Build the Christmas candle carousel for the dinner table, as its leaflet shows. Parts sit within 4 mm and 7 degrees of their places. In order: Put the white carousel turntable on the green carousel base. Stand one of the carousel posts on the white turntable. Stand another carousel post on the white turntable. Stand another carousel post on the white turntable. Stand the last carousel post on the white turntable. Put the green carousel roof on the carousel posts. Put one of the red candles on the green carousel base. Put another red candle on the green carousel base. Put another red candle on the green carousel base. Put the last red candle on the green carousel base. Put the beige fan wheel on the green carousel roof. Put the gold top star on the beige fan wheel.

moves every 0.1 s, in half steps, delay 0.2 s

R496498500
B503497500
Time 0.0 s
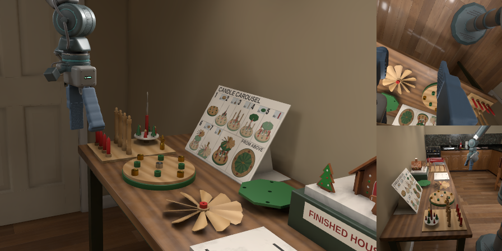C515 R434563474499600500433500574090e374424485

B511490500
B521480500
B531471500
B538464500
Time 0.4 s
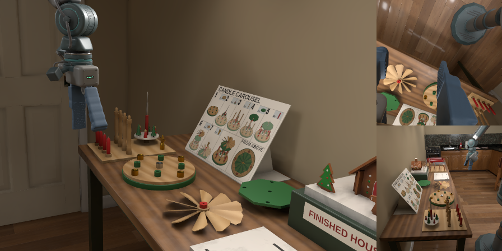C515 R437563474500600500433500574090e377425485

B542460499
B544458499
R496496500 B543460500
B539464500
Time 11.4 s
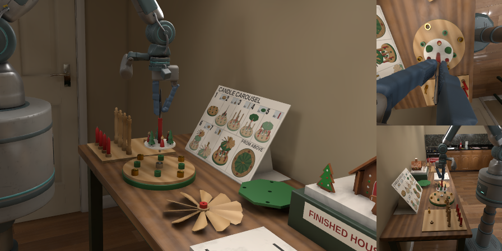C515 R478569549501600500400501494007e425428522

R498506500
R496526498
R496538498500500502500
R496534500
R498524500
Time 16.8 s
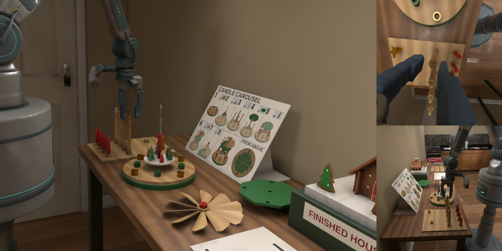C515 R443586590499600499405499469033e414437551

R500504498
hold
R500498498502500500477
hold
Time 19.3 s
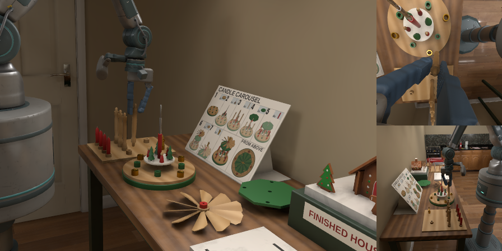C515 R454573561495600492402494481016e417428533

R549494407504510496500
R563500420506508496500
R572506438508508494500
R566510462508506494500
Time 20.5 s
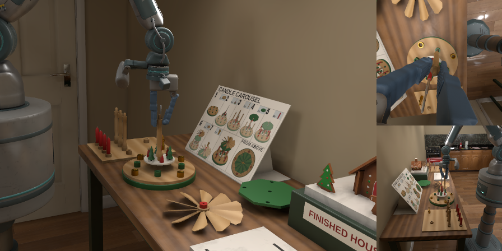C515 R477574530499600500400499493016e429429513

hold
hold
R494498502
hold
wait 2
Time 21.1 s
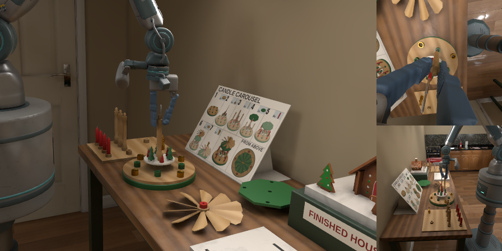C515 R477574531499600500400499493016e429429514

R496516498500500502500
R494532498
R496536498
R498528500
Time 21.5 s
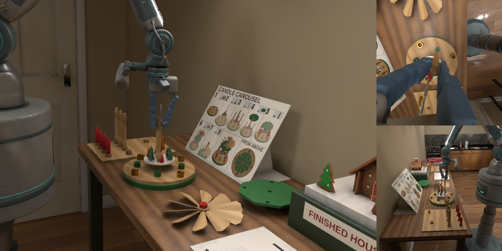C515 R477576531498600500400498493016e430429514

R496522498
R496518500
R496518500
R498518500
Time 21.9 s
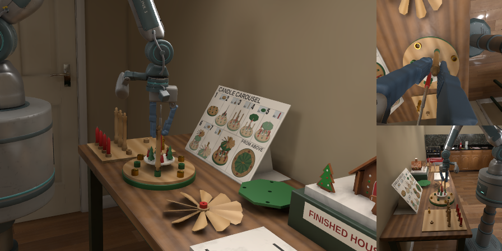C515 R477583530498600500400498493016e434433515

R498512500
hold
hold
hold
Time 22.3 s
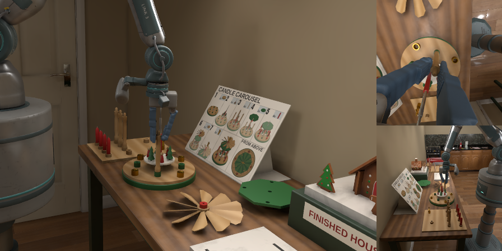C515 R477586530498600500400498493016e437436516

R496496500500500500517
hold
hold
R498498500
R496490500
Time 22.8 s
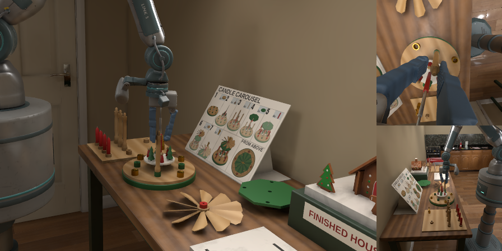C515 R477586530498600500400498493033e437436516

R492472498
R490454499
R492446498
R486450505502496500500
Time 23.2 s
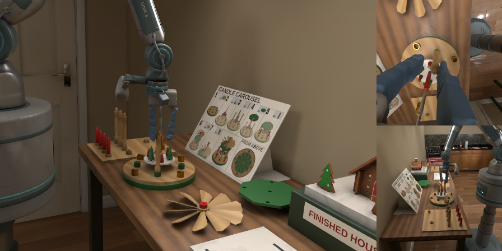C515 R476584530498600500400498493033e435434516

R475464514504492500500
R454474531506484500500
R433480550510478501500
R424482569512474501500
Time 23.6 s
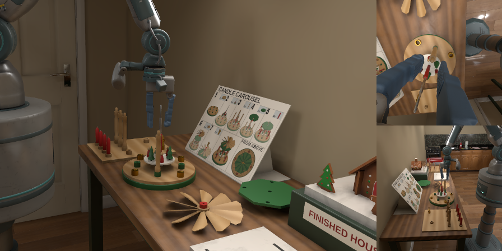C515 R474574532499600502401499490033e427428514

R427488581512474503500
R435494588512474503500
R444500596514476505500
R450502599514478505500
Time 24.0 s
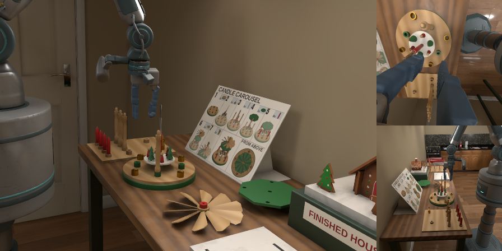C515 R459571545497600509404500472033e419424518

R456506603512478505500
R460510603512480507500
R462512604512482507500
R464514602512484507500
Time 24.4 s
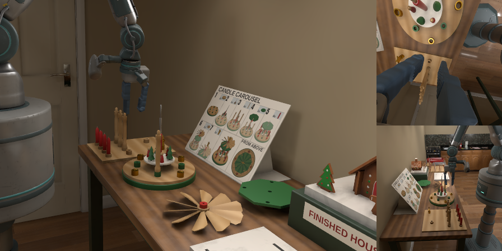C515 R449572566492598516410500456033e416425527

R464514600512484507500
R467516588510488505500
R474514568508492506500
R482510541506494504500
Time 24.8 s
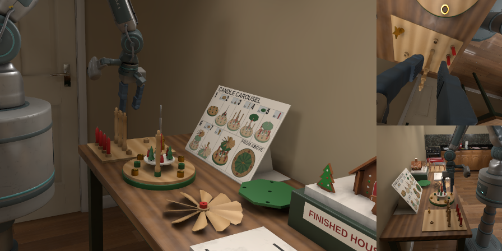C515 R441575588485596522416499445033e416431539

R493504518
hold
hold
hold
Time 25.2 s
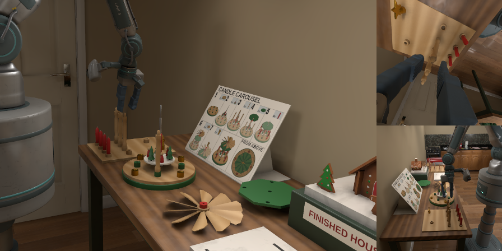C515 R438578598481595524419499441033e416434545

hold
hold
R502498496
hold
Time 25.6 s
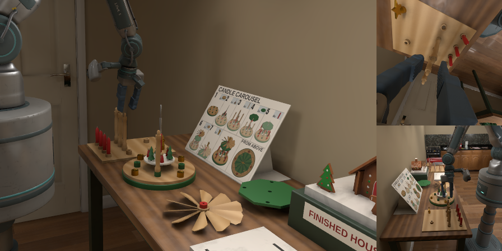C515 R438578598481595525419500441033e417434545

R502498496
hold
hold
R494528506
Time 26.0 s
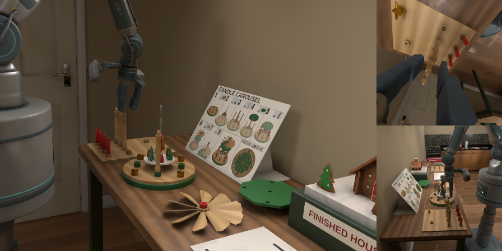C515 R438578598481595525419500441033e417434544

R489556515
R491560519
R497540516
R498518506
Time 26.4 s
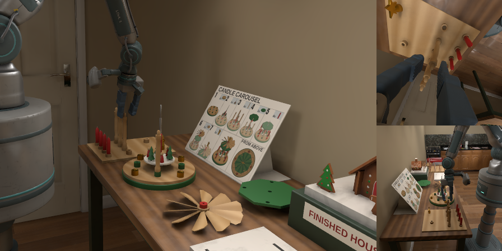C515 R437586600481595525419499441033e419439548

hold
hold
R500498498500502500476
R500498498
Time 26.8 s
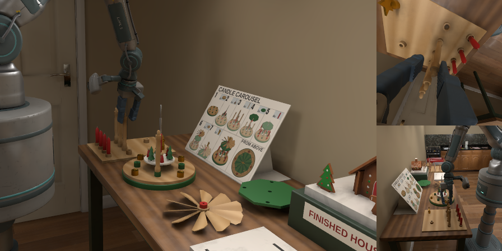C515 R437590602481595525419500441033e421443552

hold
hold
hold
hold
hold
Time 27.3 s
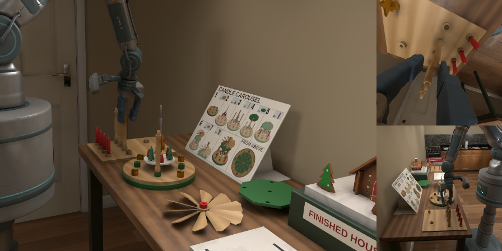C515 R437590602482595525419499442033e421443552

hold
hold
hold
R500470498502500500493
R500446496
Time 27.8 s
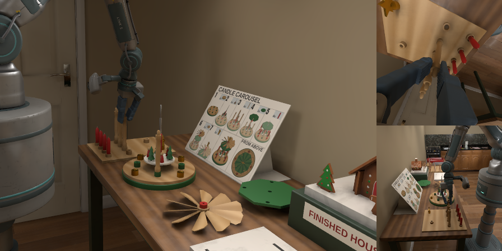C515 R437590602482595525419499442016e421443552

R500446492
R501462486
R510472467498504502500
R519476445498508502500
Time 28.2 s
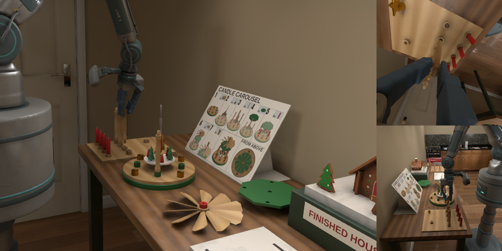C515 R437582601482595526419500442016e418437548

R527476420500510502500
R535474408500512500500
R538476404498512500500
R540480403498512500500
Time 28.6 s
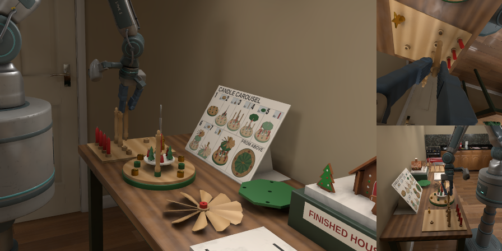C515 R441576591482595526416499446016e418432540

R542484403498514500500
R544488405498514500500
R540496405498512498500
R535502410498510498500
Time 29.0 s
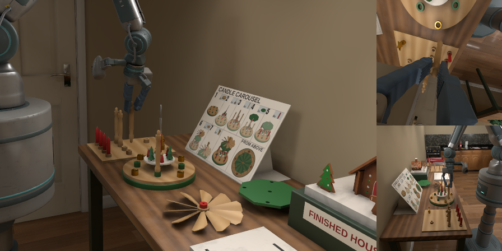C515 R450572570484595528411499454016e421427526

R524506426498508498500
R515508449498506498500
R504508474
R500502492
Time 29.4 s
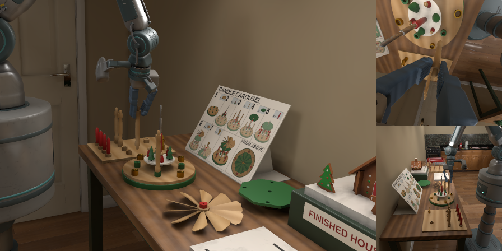C515 R457572552487595529408499461016e425426516

hold
hold
hold
hold
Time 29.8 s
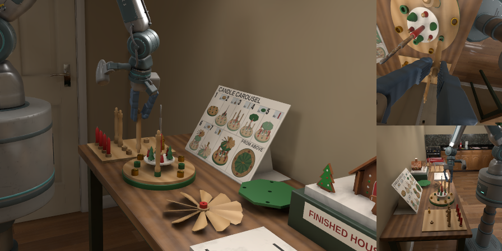C515 R459573549488595529407499463016e426427515

R496498500
R494498502
hold
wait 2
R496516500
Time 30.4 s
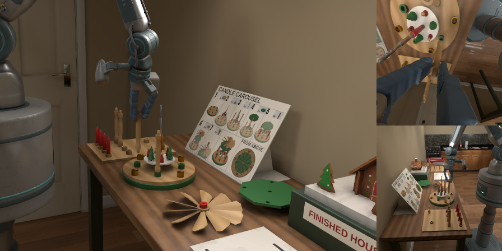C515 R458573549488595529407499463016e425427515

R494534502
R494538504
R494528504
R494520502
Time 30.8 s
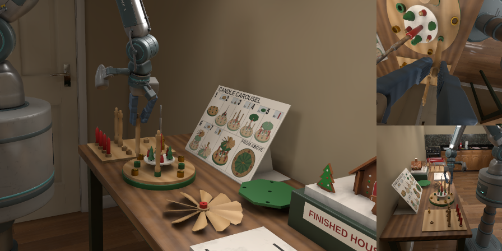C515 R458578549487595529407499463016e428429516

R496518500
R498520498
R498520498
R496512500
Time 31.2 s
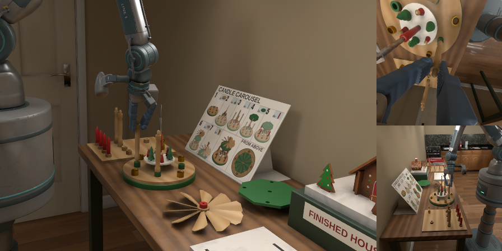C515 R457583550488595529407499463016e432433518

hold
hold
hold
hold
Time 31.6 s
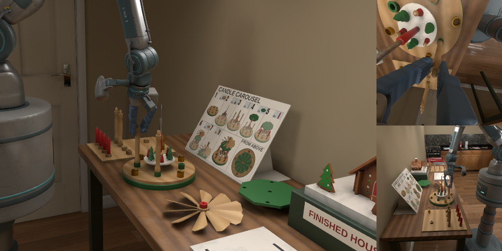C515 R457586550488595529407499463016e435435519

hold
R498498500500500502517
hold
hold
hold
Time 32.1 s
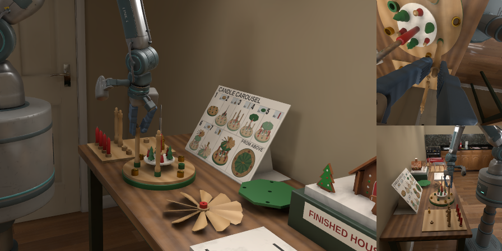C515 R457586550487595528407499463019e435435519

R496492496
R493476490
R495460484
R499450482500500498500
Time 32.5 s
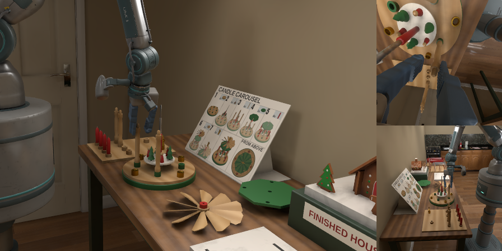C515 R457585549487595529407498463033e434434519

R498450494500496498500
R487458517498490498500
R475468546494482496500
R460478573490474495500
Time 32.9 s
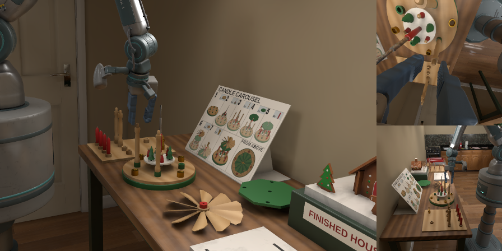C515 R457575547487595528408500461033e427428515

R453486591490468493500
R454494597489466491500
R456500599489466491500
R456506599491464490500
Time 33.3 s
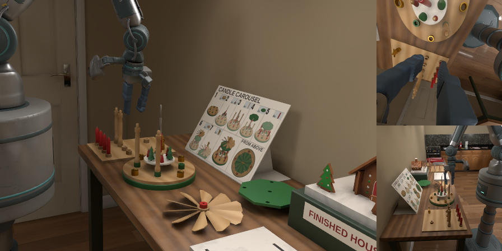C515 R449571564487597518418500443033e419425523

R458510599491464490500
R460512601493466490500
R462512600493466490500
R462512596493466490500
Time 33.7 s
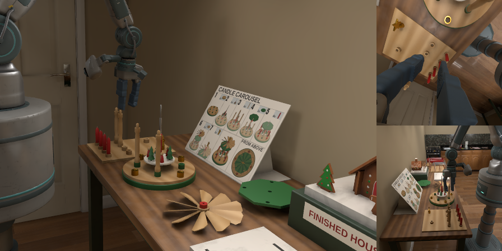C515 R441573585491599507435500424033e412428538

R465512588495470490500
R472512568497478490500
R483508543500486494500
R493502516500494498500
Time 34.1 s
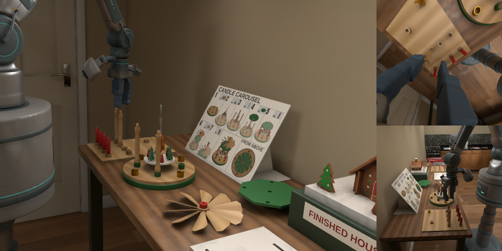C515 R433576606498600501455499411033e406435553

hold
R502498496502500500500
R500498498
hold
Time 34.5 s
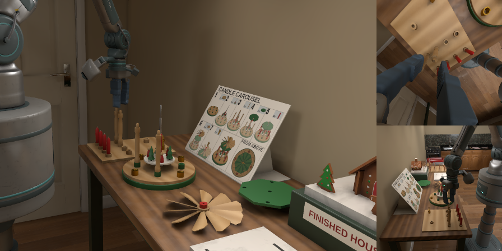C515 R432577609500600500459499409033e404437557

hold
hold
R502496494
R504496494
hold
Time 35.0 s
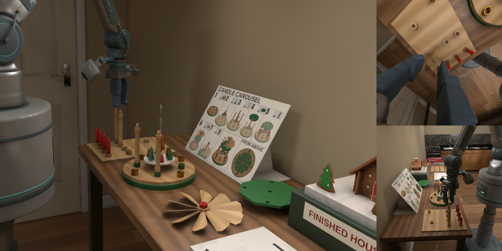C515 R432577610500600500459500409033e404437557

hold
hold
R500520496
R500540496
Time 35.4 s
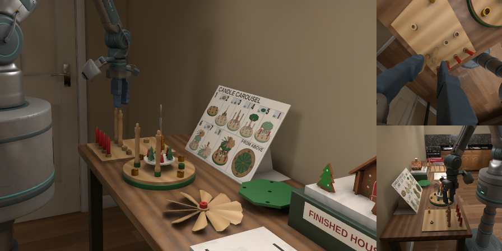C515 R432577609500600500459500409033e405437557

R502550498
R502544500500500500500
R502532500
R502520502
